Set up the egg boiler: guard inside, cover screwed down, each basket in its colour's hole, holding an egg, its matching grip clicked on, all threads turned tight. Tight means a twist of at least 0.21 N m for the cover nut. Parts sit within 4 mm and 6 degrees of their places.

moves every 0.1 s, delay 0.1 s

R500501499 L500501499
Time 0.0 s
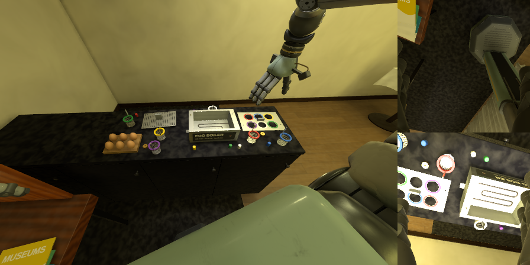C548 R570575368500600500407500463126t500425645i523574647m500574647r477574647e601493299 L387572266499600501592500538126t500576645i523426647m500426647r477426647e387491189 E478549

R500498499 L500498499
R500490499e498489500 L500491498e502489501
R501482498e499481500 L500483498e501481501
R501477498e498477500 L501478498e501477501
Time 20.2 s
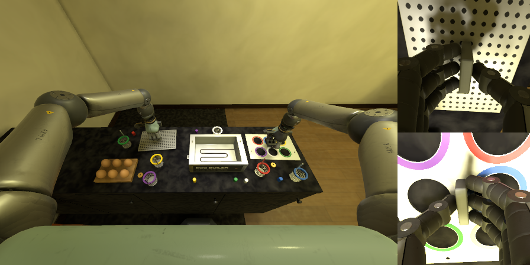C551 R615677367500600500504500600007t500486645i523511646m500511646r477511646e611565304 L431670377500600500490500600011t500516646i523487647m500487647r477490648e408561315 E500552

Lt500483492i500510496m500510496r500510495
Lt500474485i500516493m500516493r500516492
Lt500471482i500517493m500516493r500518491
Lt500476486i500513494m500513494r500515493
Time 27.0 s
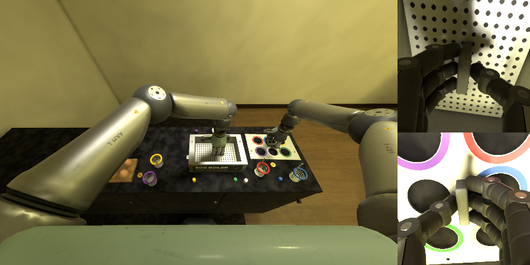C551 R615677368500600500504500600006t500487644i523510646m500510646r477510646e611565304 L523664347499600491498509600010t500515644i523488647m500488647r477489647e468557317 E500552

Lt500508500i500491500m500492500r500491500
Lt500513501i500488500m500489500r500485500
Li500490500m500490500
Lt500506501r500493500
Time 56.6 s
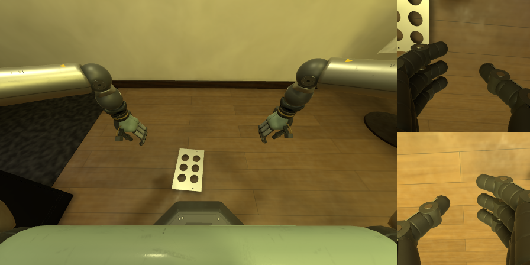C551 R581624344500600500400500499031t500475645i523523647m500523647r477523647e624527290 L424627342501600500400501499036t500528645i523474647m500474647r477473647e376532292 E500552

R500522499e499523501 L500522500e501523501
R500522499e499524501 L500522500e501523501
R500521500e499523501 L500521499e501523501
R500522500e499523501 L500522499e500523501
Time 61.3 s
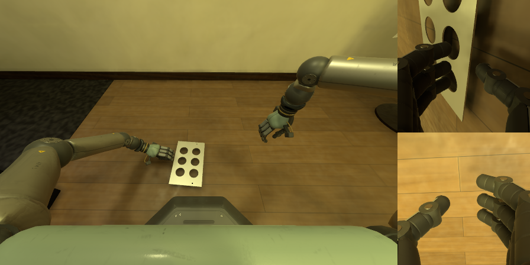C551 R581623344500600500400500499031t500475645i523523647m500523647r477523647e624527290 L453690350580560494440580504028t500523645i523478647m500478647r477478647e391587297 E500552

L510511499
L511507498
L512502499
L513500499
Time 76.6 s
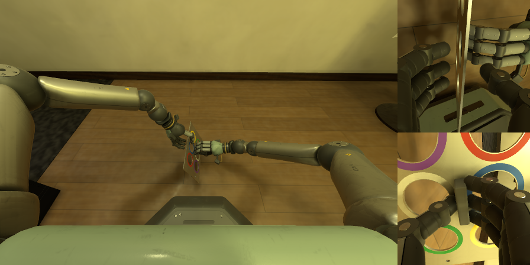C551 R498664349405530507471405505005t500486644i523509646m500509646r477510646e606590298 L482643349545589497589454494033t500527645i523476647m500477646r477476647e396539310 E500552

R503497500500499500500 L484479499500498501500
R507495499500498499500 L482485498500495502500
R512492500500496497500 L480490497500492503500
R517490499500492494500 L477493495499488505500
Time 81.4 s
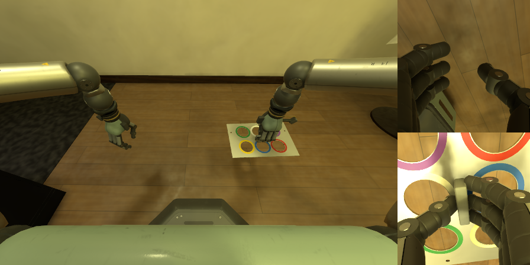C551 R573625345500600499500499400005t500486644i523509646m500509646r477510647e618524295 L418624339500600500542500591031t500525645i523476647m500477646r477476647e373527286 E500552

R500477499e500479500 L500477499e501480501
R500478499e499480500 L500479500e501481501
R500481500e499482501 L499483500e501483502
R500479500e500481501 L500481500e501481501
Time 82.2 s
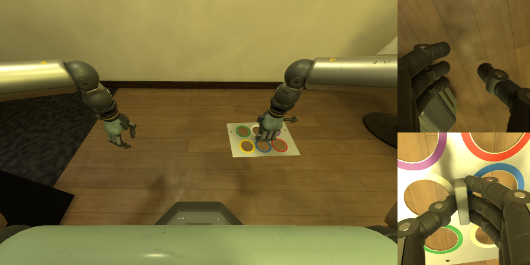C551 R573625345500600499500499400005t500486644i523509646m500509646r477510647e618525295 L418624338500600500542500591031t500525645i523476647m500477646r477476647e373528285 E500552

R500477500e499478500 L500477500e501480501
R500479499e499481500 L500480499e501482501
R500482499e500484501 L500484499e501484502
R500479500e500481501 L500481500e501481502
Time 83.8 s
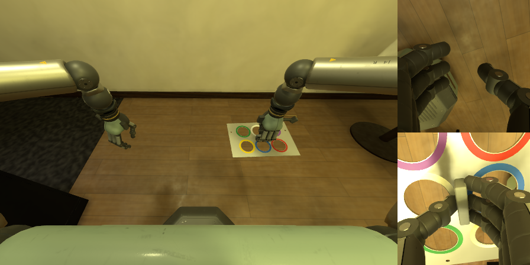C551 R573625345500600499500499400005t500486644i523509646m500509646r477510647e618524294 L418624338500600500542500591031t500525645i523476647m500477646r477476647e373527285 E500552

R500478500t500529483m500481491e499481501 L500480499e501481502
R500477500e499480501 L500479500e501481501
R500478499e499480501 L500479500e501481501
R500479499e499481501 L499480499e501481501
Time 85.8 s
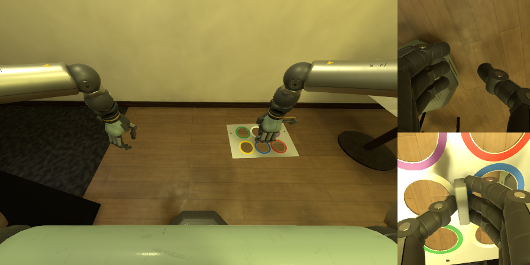C551 R573627345500600499500499400005t500486644i523509646m500509646r477510647e618525295 L418626338500600500542500591031t500525645i523476647m500477646r477476647e373528286 E500552

hold
R500496499 L500498499
R500494499 L500495499
R500491499e498492501 L500492499e501494502
R500487499e498487502 L500489499e501489502
R499484500e498485502 L500486499e501486502
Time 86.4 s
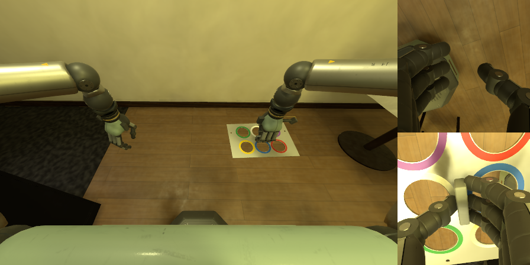C551 R573626344500600499500499400006t500486644i523509646m500509646r477510647e618524294 L418625338500600500542500591031t500525645i523476647m500477646r477476647e373527285 E500552

R499482499e499484501 L500483499e501484502
R500479499e499481501 L500480499e501481502
R500476499e499478501 L500478499e501479502
R500473499e499477500 L500475499e501477501
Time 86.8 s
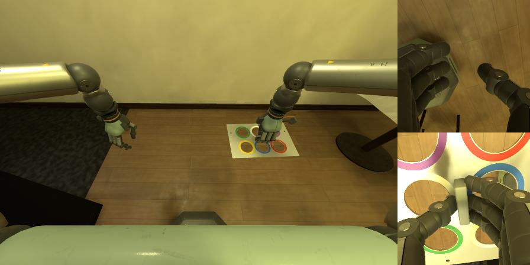C551 R573626345500600499500499400006t500486644i523509646m500509646r477510647e618524294 L418625338500600500542500591031t500525645i523476647m500477646r477476647e373526285 E500552

R500473499e499478500 L500474499e501478501
R500474499e499478500 L500475499e501479501
R500478499e499480501 L500479499e501480502
R500477499e499479501 L499479499e501480502
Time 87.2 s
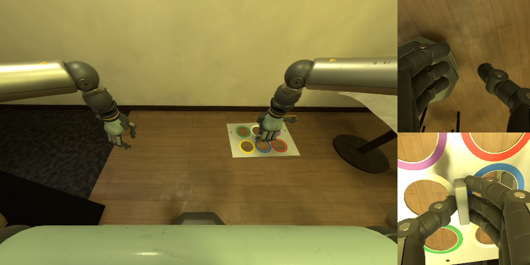C551 R573625345500600499500499400005t500486644i523509646m500509646r477510647e618523294 L418624338500600500542500591031t500525645i523476647m500477646r477476647e373526285 E500552

R500477499e499478501 L500478499e501479502
R500477499e499479501 L500478499e502479502
R500479499e499481501 L500480499e502481502
R500479499t500529484i500480489m500481490e499481501 L500481499e501482502
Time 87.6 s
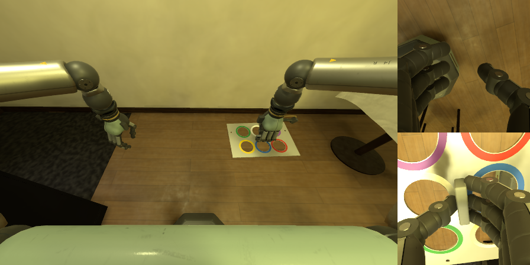C551 R573625345500600499500499400005t500486644i523509646m500509646r477510647e618523294 L418624338500600500542500591031t500525645i523476647m500477646r477476647e373526285 E500552

R500478499e499480501 L500479499e501480502
R500478499e499479501 L500479499e501479502
R500477499e499479501 L500478499e501480502
R500477499e499479501 L500478499e501479502
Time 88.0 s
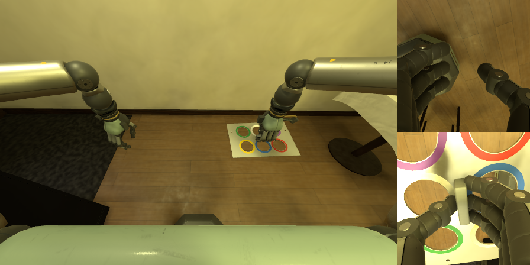C551 R573625344500600499500499400006t500486644i523509646m500509646r477510647e618523294 L418624338500600500542500591031t500525645i523476647m500477646r477476647e373526285 E500552

R500476499e499479501 L500478499e502479502
R500477499e499479501 L500478499e502479502
R500477499e499479501 L500479499e501480502
R500479499e499480502 L500480498e501480502
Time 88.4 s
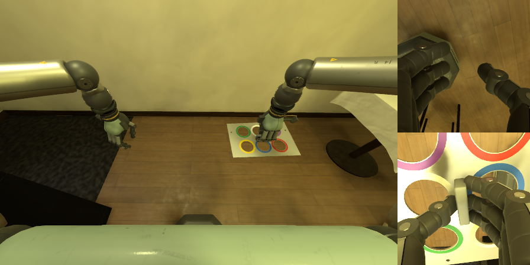C551 R573625344500600499500499400006t500486644i523509646m500509646r477510647e618523294 L418623338500600500542500591031t500525645i523476647m500477646r477476647e373526285 E500552

R500477499e499479502 L500478499e501479502
R500475499e498477501 L499477499e502478502
R499476499e498478501 L499478499e502479502
R499479498e499481501 L500480498e501481502
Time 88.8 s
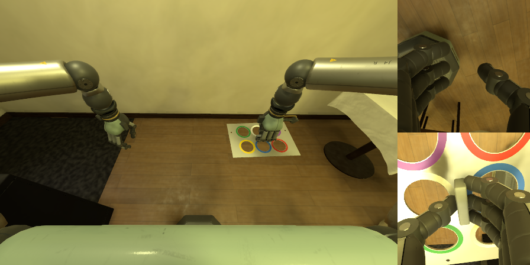C551 R573625345500600499500499400006t500486644i523509646m500509646r477510647e618523294 L418624338500600500542500591031t500525645i523476647m500477646r477476647e373526285 E500552

R500479499e499481501 L500480499e501481502
R500479499e499481501 L500480499e502481502
R500479499e499481501 L500481499e502482502
R500479499e499481501 L500481499e502482502
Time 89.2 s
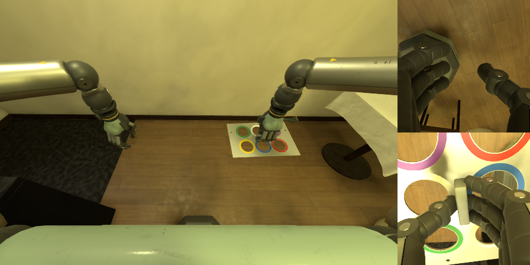C551 R573625344500600499500499400006t500486644i523509646m500509646r477510647e618523294 L418623338500600500542500591031t500525645i523476647m500477646r477476647e373526285 E500552

R500482499e499483502 L500483498e502483503
R500480499e499481502 L500481499e501482503
R500476499e499478501 L500478499e501479502
R500476498e499478501 L500478498e502479502
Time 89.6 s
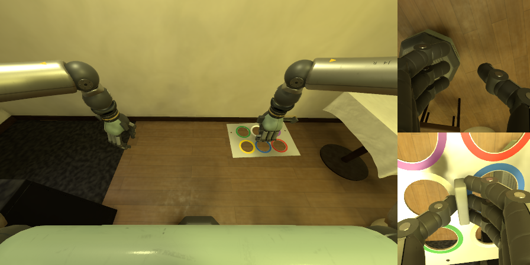C551 R573625345500600499500499400006t500486644i523509646m500509646r477510647e618523294 L418624338500600500542500591031t500525645i523476647m500477646r477476647e373526285 E500552

R500478498e499479501 L500479498e502479502
R500478499e498480502 L500479499e502480502
R500479499e498481502 L500480499e502481503
R500478499e499480501 L500479499e501480502
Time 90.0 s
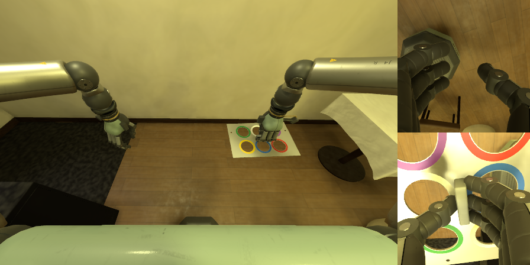C551 R573625344500600499500499400006t500486644i523509646m500509646r477510647e618523294 L418624338500600500542500591031t500525645i523476647m500477646r477476647e373526285 E500552

R500479499e499481501 L500480499e501481502
R500478498e499481502 L500480498e502481502
R500478498e498480502 L500480498e502481502
R499479499e498480502 L500480499e502481502
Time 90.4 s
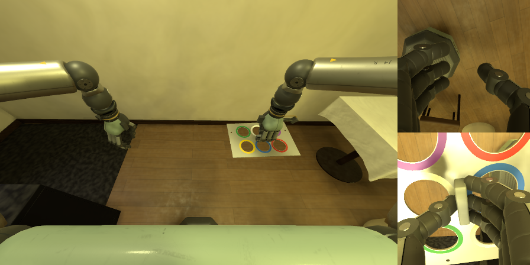C551 R573625344500600499500499400006t500486644i523509646m500509646r477510647e618523294 L418624338500600500542500591031t500525645i523476647m500477646r477476647e373526285 E500552

R499481499e498482502 L500481499e502482503
R500484499e499484503 L500485499e502484503
R500486499e499485503 L500488499e502486504
R500490498e498490502 L500492498e502490504
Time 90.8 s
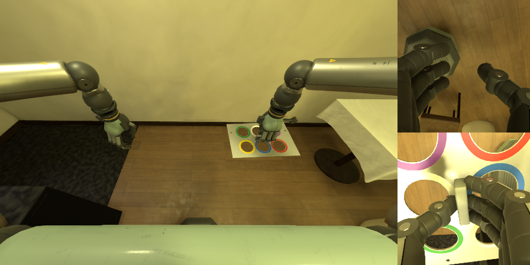C551 R573626344500600499500499400006t500486644i523509646m500509646r477510647e618524294 L418625338500600500542500591031t500525645i523476647m500477646r477476647e373527285 E500552

R500494498 L500496498
hold
hold
hold
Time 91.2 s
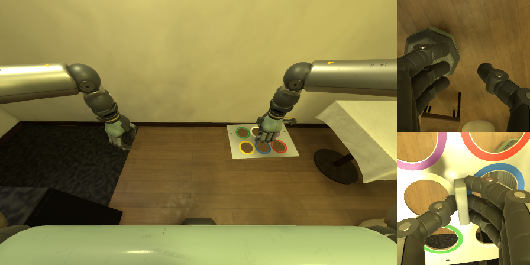C551 R573626344500600499500499400006t500486644i523509646m500509646r477510647e618525294 L418625338500600500542500591031t500525645i523476647m500477646r477476647e373528285 E500552

hold
B499501500
B497504500
B494509500
B490514500
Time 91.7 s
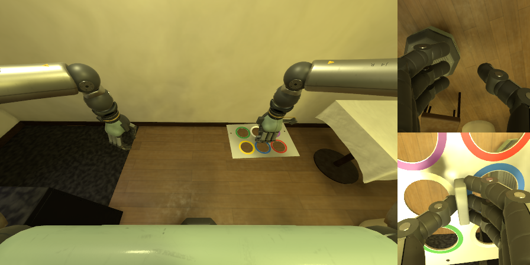C551 R573627344500600499500499400006t500486644i523509646m500509646r477510647e617525293 L418625338500600500542500591031t500525645i523476647m500477646r477476647e372528284 E500552

B485519500
B482524500
B479528500
B476532500
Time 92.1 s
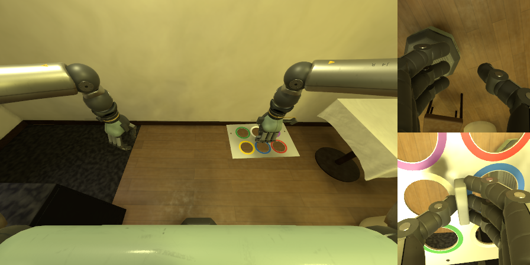C551 R573626344500600499500499400006t500486644i523509646m500509646r477510647e616525292 L418625338500600500542500591031t500525645i523476647m500477646r477476647e371528283 E500552

B473536500
B470541500
B468543499
B466546500
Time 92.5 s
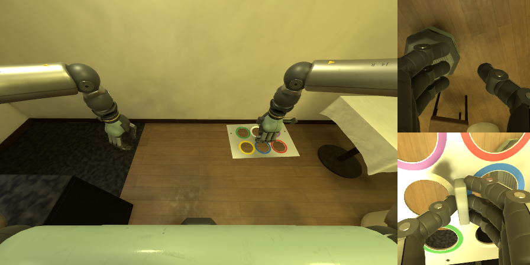C551 R573627344500600499500499400006t500486644i523509646m500509646r477510647e615525291 L418625338500600500542500591031t500525645i523476647m500477646r477476647e370528283 E500552

B464549500
B462551500
B460553500
B459555500
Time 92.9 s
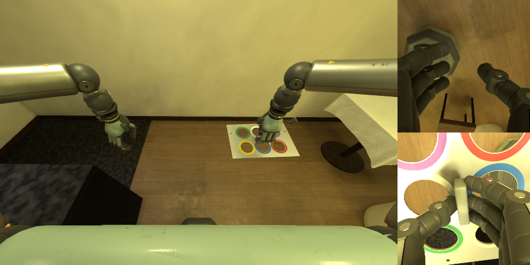C551 R573626344500600499500499400006t500486644i523509646m500509646r477510647e615525291 L418625338500600500542500591031t500525645i523476647m500477646r477476647e370528282 E500552

B458556499
B458557500
B457558500
B457558500
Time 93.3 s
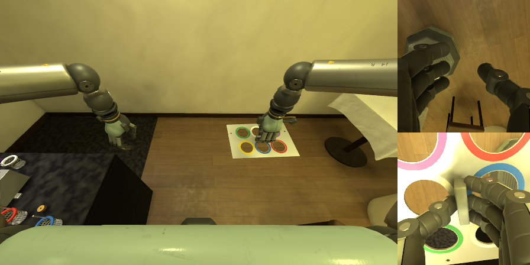C551 R573626344500600499500499400006t500486644i523509646m500509646r477510647e615525292 L418625338500600500542500591031t500525645i523476647m500477646r477476647e370528283 E500552

B457556499
B458555500
B459555500
B461553500
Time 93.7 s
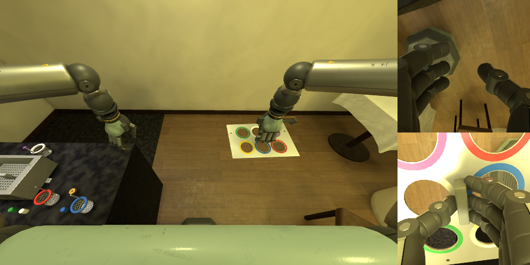C551 R573626344500600499500499400006t500486644i523509646m500509646r477510647e616525292 L418625338500600500542500591031t500525645i523476647m500477646r477476647e371528283 E500552

B462552500
B465548500
B467544500
B469541500
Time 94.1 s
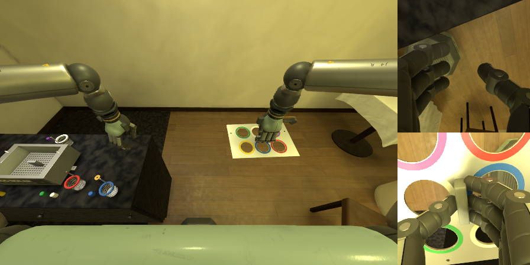C551 R573626345500600499500499400006t500486644i523509646m500509646r477510647e617525293 L418625338500600500542500591031t500525645i523476647m500477646r477476647e372528284 E500552

B472538499
B474534499
B477531500
Rt500528485m500480490r500479489 B481525500
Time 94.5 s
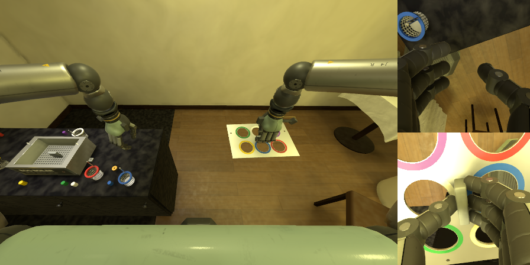C551 R573626345500600499500499400006t500486644i523509646m500509646r477510647e617525293 L418625338500600500542500591031t500525645i523476647m500477646r477476647e372528284 E500552

B484521500
B487517500
B492512500
B496506500
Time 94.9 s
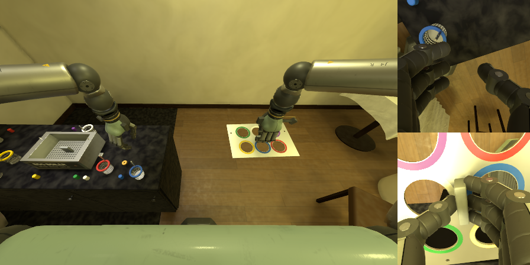C551 R573626345500600499500499400006t500486644i523509646m500509646r477509646e618525295 L418625338500600500542500591031t500525645i523476647m500477646r477476647e374528286 E500552

B498503500
B500504500
B500508500
B500514500
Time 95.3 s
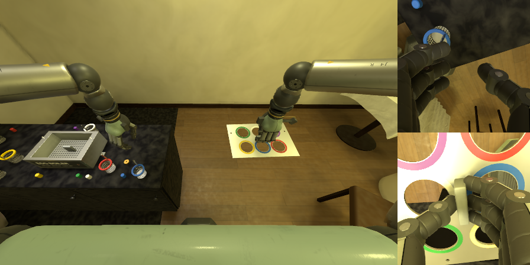C551 R573627344500600499500499400006t500486644i523509646m500509646r477509646e617525294 L418625338500600500542500591031t500525645i523476647m500477646r477476647e372528285 E500552

B500521500
B501526500
B501531500
B501536500
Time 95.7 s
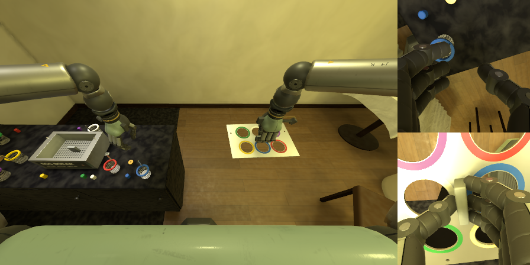C551 R573626344500600499500499400006t500486644i523509646m500509646r477509646e616525295 L418625338500600500542500591031t500525645i523476647m500477646r477476647e371528285 E500552

B501540500
B501544500
B501548500
L498499498 B501553500
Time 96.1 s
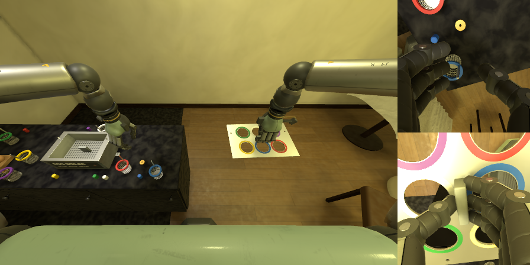C551 R573627344500600499500499400006t500486644i523509646m500509646r477509646e614525294 L418625338500600500542500591031t500525645i523476647m500477646r477476647e370528285 E500552

B502555501
B502560501
B502562500
B501564500
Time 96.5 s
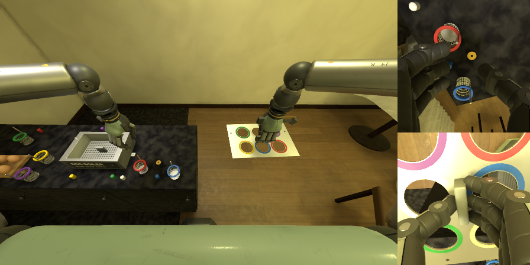C551 R573626344500600499500499400006t500486644i523509646m500509646r477509646e614525295 L418625338500600500542500591031t500525645i523476647m500477646r477476647e369528285 E500552

B501568500
B502569500
R482494499501499498500 B502568501
R492497499 B502569501
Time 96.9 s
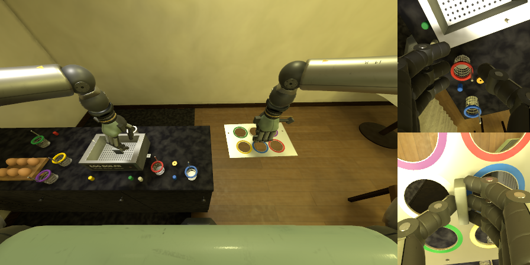C551 R567627344500600499500499400006t500486644i523509646m500509646r477509646e605524297 L412625338500600500542500591031t500525645i523476647m500477646r477476647e360530282 E500552

B502569500
B502567499
B501566499
B501565500
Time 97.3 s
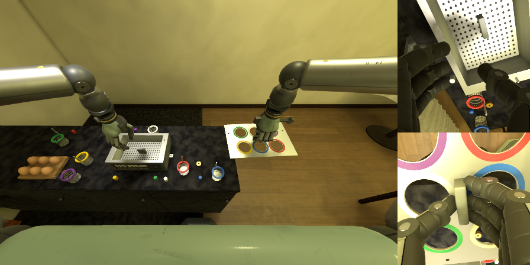C551 R569627344500600500501500400006t500486644i523509646m500509646r477509646e608525295 L414625338500600500542500591031t500525645i523476647m500477646r477476647e363529283 E500552

B502565501
B502563501
B501566501
B501562500
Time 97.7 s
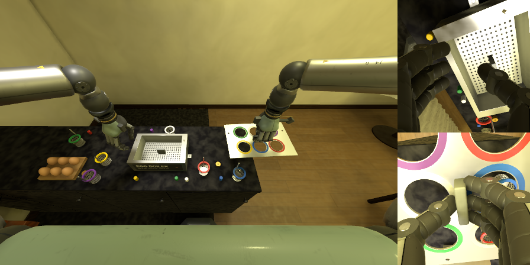C551 R571626345501600500501500400006t500486644i523509646m500509646r477509646e614526296 L416627338501600500542500591031t500525645i523476647m500477646r477476647e370529285 E500552

B502554500
B502548500
B501544499
B501541499
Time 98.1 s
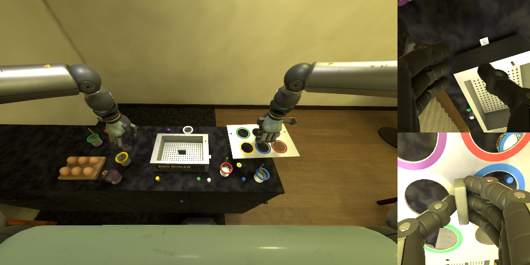C551 R574627344500600500501500400006t500486644i523509646m500509646r477509646e617526294 L419626338500600500542500591031t500525645i523476647m500477646r477476647e371529285 E500552

B501539500
B501534501
B500529501
B500524500
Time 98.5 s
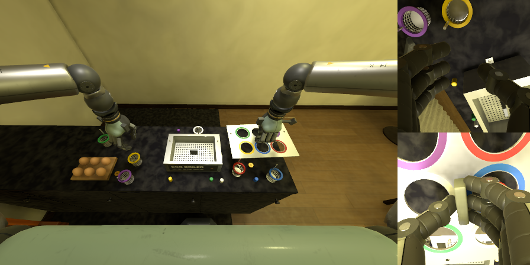C551 R573627344500600500501500400006t500486644i523509646m500509646r477509646e618526294 L419626338501600500542500591031t500525645i523476647m500477646r477476647e373529285 E500552

B501518499
B501512500
B500508500
hold
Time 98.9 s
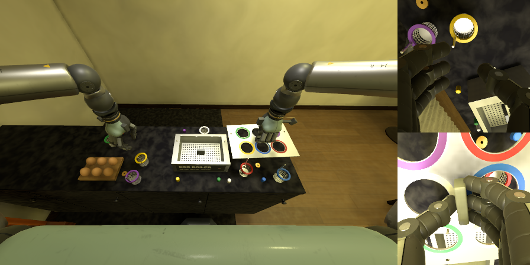C551 R573627344500600500501500400006t500486644i523509646m500509646r477509646e619526294 L418626338500600500542500591031t500525645i523476647m500477646r477476647e374529285 E500552

hold
hold
hold
hold
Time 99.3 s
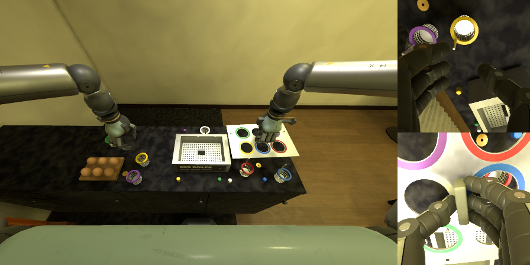C551 R573627344500600500501500400006t500486644i523509646m500509646r477509646e618526294 L418626338500600500542500591031t500525645i523476647m500477646r477476647e373529285 E500552

hold
R491501499 L495507495500498500500t500501500i500499500m500499500
R481503499 L490515490500496500500t500503500i500497500m500497500r500498500
R469506500499500500500 L484524486500494500500
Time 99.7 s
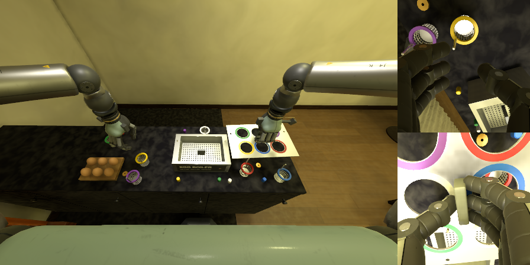C551 R570628344500600500501500400006t500486644i523509646m500509646r477509646e616526296 L417628337500600500540500592032t500526645i523476647m500476646r477476647e371531284 E500552

R460509501 L479530483500493500500r500498500
R453510501499501500500 L476535481500493500500
R449511501498501500500e461503528 L475538479501493500500e483528480
R449511501e458504527 L475539479501493500500e483532478
